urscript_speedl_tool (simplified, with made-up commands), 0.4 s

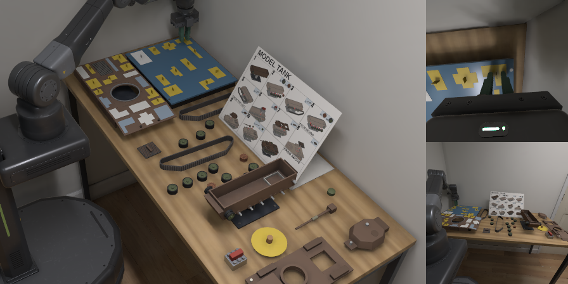R -52 1246 1985, 0 100 0, 84 0 55, 17. Base. Camera 2102, 4 68 73, 100 -5 0

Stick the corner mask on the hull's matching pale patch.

speedl(in_tool([0.001, -0.001, -0.002, 0.00, 0.00, 0.00]), a=5)
rq_move(255)
set_base([0.000, 0.000, 0.000])
